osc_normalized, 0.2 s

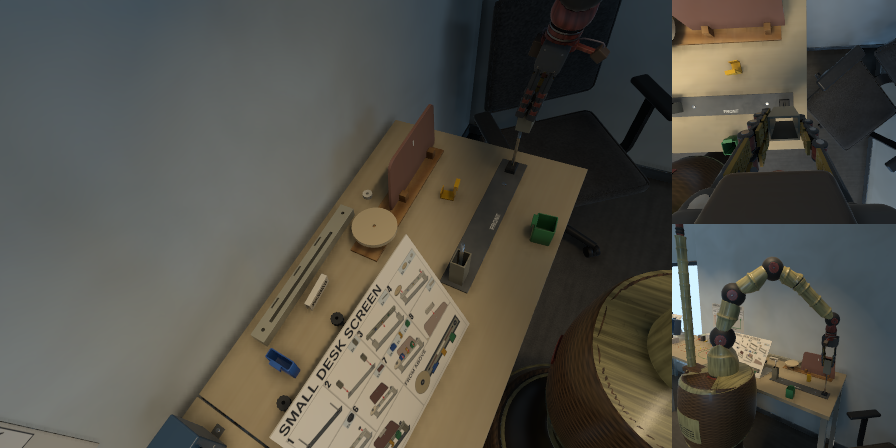R 438 -459 235, 14 0 -99, 1 -100 0, 41. Base. Camera 306 396 929, 43 -42 -80, -83 -53 -18

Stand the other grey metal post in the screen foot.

[0.029, 0.005, -0.113, -0.003, -0.013, 0.000, 0.54, 0.000, 0.000, 0.000]
